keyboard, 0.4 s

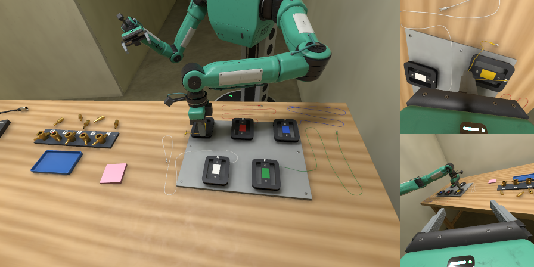R -363 401 982, 36 16 -92, -93 14 -34, 110. L -62 532 491, 1 99 -16, 11 16 98, 0. Camera 586, -10 74 67, 99 13 0

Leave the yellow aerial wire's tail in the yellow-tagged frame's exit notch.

R> s1 L> f1 s1
